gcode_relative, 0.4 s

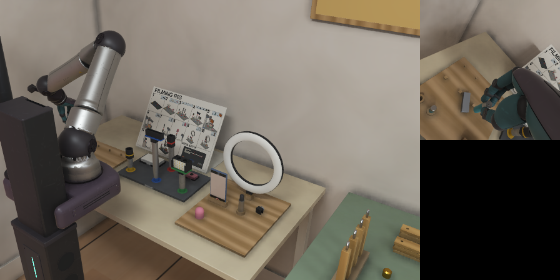R 337 415 966, 1 1 -100, 96 28 1, 6, tips 15 35 124, 24 56 126, 6 57 125, -10 42 56, -22 42 51. Base. Camera -679 -1016 1781, 72 50 -47, 58 -81 2

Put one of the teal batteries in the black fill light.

G91 G1 X21.4 Y-84.4 Z26.7 A-0.1 B-0.1 C-2.9 S0.0
